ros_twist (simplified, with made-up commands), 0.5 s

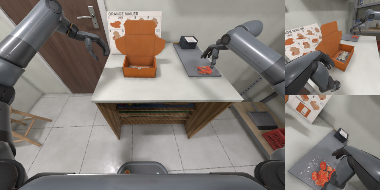R 694 -418 887, -1 0 -100, 100 1 -1, 96, tips 17 -12 122, 29 106 124, 6 106 125, -18 106 121. L 640 223 955, -30 -35 -89, -77 63 1, 48, tips 16 -14 123, 26 -79 125, 6 -79 125, -15 -79 121. Base. Head 0 50. Camera 127 0 1226, 64 0 -77, 0 -100 0

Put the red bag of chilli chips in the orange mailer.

right_twist: {linear: {x: -0.001, y: -0.002, z: -0.028}, angular: {x: 0.00, y: 0.00, z: 0.00}}
right_gripper: {position: 0.096}
right_thumb: {thumb_x: 0.000, thumb_y: 0.000, thumb_z: 0.000}
right_index: {index_x: 0.000, index_y: 0.000, index_z: 0.000}
right_middle: {middle_x: 0.000, middle_y: 0.000, middle_z: 0.000}
right_ring: {ring_x: 0.000, ring_y: 0.000, ring_z: 0.000}
left_twist: {linear: {x: 0.000, y: 0.000, z: 0.000}, angular: {x: 0.00, y: 0.00, z: 0.00}}
left_gripper: {position: 0.048}
left_thumb: {thumb_x: 0.000, thumb_y: 0.000, thumb_z: 0.000}
left_index: {index_x: 0.000, index_y: 0.000, index_z: 0.000}
left_middle: {middle_x: 0.000, middle_y: 0.000, middle_z: 0.000}
left_ring: {ring_x: 0.000, ring_y: 0.000, ring_z: 0.000}
cmd_vel: {linear: {x: 0.000, y: 0.000}, angular: {z: 0.000}}
head: {pan: 0.00, tilt: 0.00}
